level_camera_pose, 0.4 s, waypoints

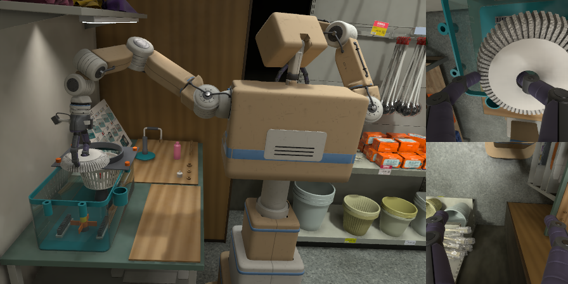R 380 238 1403, 0 100 0, -100 0 -5, 126, tips 0 -74 146, 0 74 147. L -389 439 882, 0 98 -18, -3 18 98, 45, tips 0 32 146, 0 -30 146. Base. Camera 711, 3 37 93, 100 -7 0
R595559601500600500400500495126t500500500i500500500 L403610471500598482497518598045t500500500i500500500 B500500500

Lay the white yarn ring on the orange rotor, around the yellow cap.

L403627461501598481488519598030t500484495i500524492
